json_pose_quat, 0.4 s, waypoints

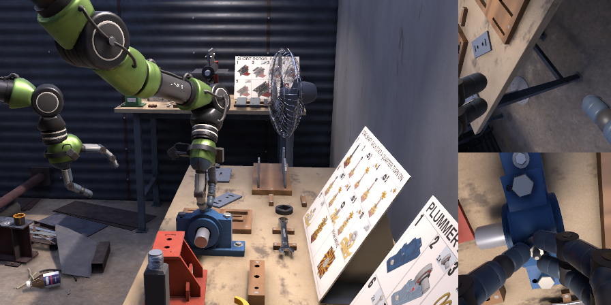R 511 39 924, 1 1 -100, 43 90 2, 3, tips 0 -12 146, 12 7 145, -12 9 146. L 281 245 939, 70 14 -70, -68 -19 -71, 80, tips 0 50 145, 12 -48 146, -12 -48 146. Base. Camera 287 -1050 1350, 24 93 -27, 97 -25 0
{"right": {"position": [0.511, 0.039, 0.924], "rotation": [0.002, 0.221, 0.975, 0.008], "gripper": 0.003, "thumb": [0.000, -0.012, 0.146], "index": [0.012, 0.007, 0.145], "middle": [-0.012, 0.009, 0.146]}, "left": {"position": [0.281, 0.245, 0.939], "rotation": [0.291, -0.730, 0.565, -0.253], "gripper": 0.080, "thumb": [0.000, 0.050, 0.145], "index": [0.012, -0.048, 0.146], "middle": [-0.012, -0.048, 0.146]}, "base": [0.000, 0.000, 0.000]}

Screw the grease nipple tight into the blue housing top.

{"right": {"position": [0.510, 0.040, 0.923], "rotation": [0.003, 0.734, 0.679, -0.002], "thumb": [0.000, -0.009, 0.145], "index": [0.012, 0.013, 0.147], "middle": [-0.012, 0.010, 0.147]}, "left": {"position": [0.282, 0.245, 0.939], "rotation": [0.291, -0.730, 0.565, -0.252], "thumb": [0.000, 0.049, 0.145]}}
